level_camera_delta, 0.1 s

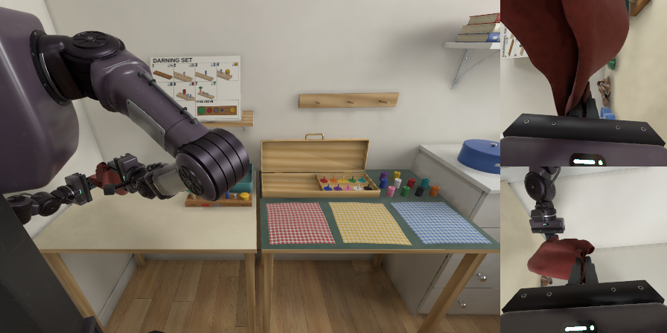R -454 348 658, -83 0 56, 0 -100 0, 5. L -613 483 801, 39 11 92, -2 99 -11, 4. Base. Camera 1482, -1 48 88, 100 2 0

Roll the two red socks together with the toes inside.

R502525488500497500495 L500496500496502482496 B500500500
